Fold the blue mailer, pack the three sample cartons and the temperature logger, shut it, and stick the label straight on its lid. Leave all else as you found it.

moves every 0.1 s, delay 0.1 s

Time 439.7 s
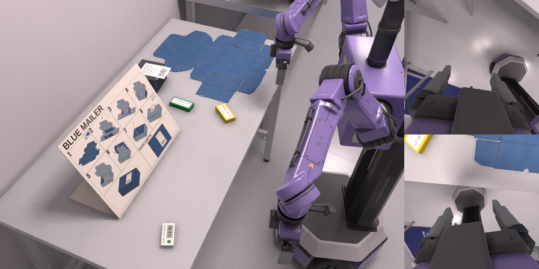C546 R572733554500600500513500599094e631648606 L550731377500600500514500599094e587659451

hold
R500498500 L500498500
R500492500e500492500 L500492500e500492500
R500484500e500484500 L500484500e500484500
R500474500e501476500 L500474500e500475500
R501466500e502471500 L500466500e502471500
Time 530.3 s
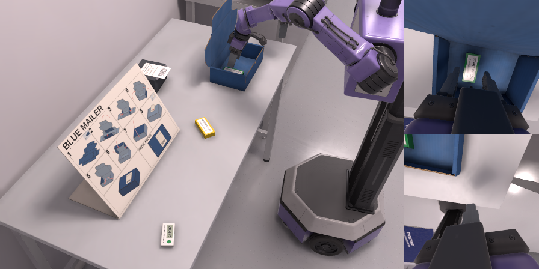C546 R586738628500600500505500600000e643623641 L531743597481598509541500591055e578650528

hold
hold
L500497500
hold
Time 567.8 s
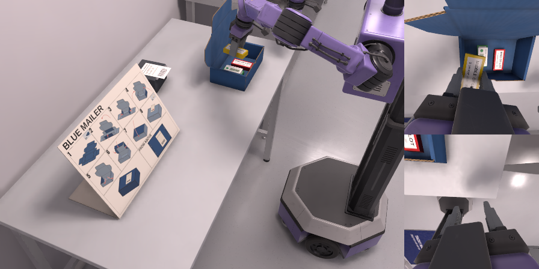C546 R596738633500600500518500598055e664657676 L533728589484598510555501583041e563651509

L516536566502487501500e513526568
L514545558502489501500e513533562
L510558541e509538548
L505565524501496501500e505540534
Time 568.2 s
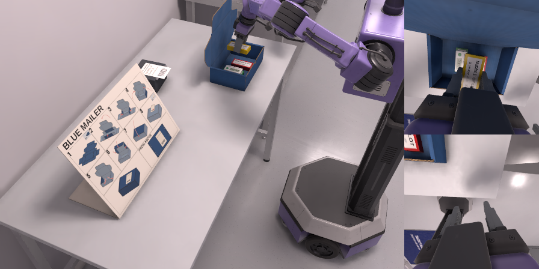C546 R596738633500600500518500598055e664657676 L538739609482598508543500590041e566660529

L502558510e501534520
L500543503
L499525500
hold
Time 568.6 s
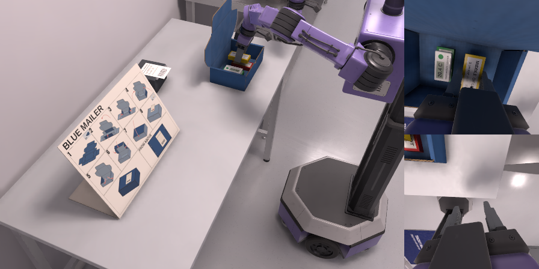C546 R596738633500600500518500598055e664657676 L539756613482598508541500591041e567669534

L499505500
hold
hold
hold
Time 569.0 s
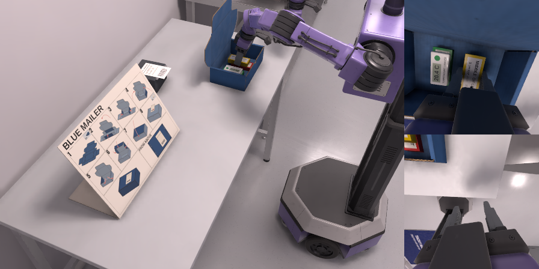C546 R596738633500600500518500598055e664657676 L539758613481598508541500591041e567669534

R486497513497491496491 L500501499500500500515
R471493525495482493500e482504499 L500497499500500500514
R457488535491473493500 L500478499
R450484536489469494500 L498455499500501500500
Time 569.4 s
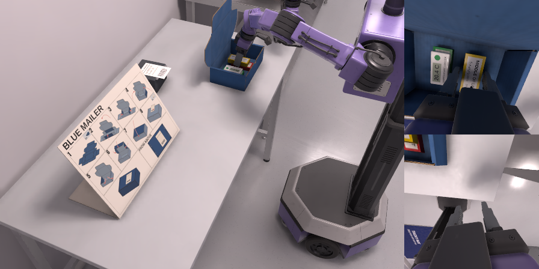C546 R590736638505600496505503600046e660658675 L539757613481598508541500591055e567668534

R447479534487467498500 L497437492500506499500e497467478
R445474529486467502500 L497431482500513498500e492466464
R443470524486466507500 L494435467501522497500
R442467520486466511500 L490442454502530496491
